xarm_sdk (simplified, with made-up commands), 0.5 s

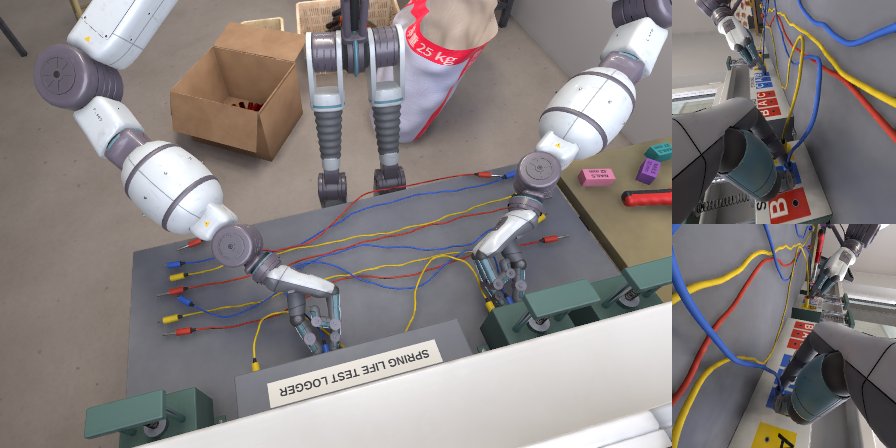R 707 -133 55, 87 16 -46, -17 99 1, 2, tips 21 43 153, 25 75 156, 9 56 78. L 643 241 55, 86 15 -48, -20 98 -6, 3, tips 21 -42 153, 24 -74 156, 9 -56 78. Camera 966 -83 828, -57 -1 -82, 6 100 -6
right.set_servo_cartesian([706.6, -132.8, 55.0, 178.5, 62.6, -171.5])
right.set_gripper_position(14)
right.move_thumb(20.9, 42.7, 153.4)
right.move_index(24.7, 74.5, 156.1)
right.move_middle(8.8, 55.7, 78.5)
left.set_servo_cartesian([643.0, 240.7, 55.0, -173.1, 61.1, -162.2])
left.set_gripper_position(18)
left.move_thumb(20.8, -41.9, 153.3)
left.move_index(23.9, -73.7, 155.7)
left.move_middle(9.0, -56.0, 78.4)

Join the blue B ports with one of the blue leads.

right.set_servo_cartesian([677.4, -186.0, 80.9, 177.3, 63.1, -187.6])
right.set_gripper_position(76)
right.move_thumb(21.3, 36.0, 153.4)
right.move_index(23.1, 79.7, 154.2)
right.move_middle(8.8, 54.3, 85.5)
left.set_servo_cartesian([604.6, 258.5, 80.1, -173.0, 61.0, -148.2])
left.set_gripper_position(72)
left.move_thumb(20.9, -37.1, 153.1)
left.move_index(22.9, -79.5, 155.3)
left.move_middle(9.0, -55.0, 84.7)
